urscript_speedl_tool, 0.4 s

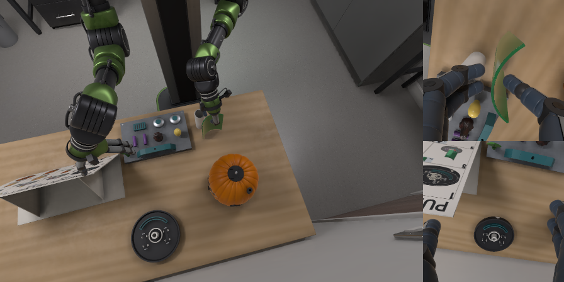R -308 661 189, 0 100 0, 87 0 49, 126, tips 0 -75 146, 12 74 147, -12 74 147. L -1 822 418, -3 100 4, 47 5 -88, 22, tips 0 20 146, 12 -19 146, -12 -19 146. Base. Camera 959, 0 93 36, 100 -1 0

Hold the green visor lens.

speedl(in_tool([0.000, 0.000, 0.000, 0.00, 0.00, 0.00]), a=5) # right
rq_move(0) # right
set_thumb([0.000, 0.010, 0.000]) # right
set_index([0.000, -0.010, 0.000]) # right
set_middle([0.000, -0.010, 0.000]) # right
speedl(in_tool([0.000, 0.001, 0.002, 0.00, 0.00, 0.00]), a=5) # left
rq_move(212) # left
set_thumb([0.000, -0.005, 0.002]) # left
set_index([0.000, 0.005, 0.000]) # left
set_middle([0.000, 0.005, 0.000]) # left
set_base([0.000, 0.000, 0.000])
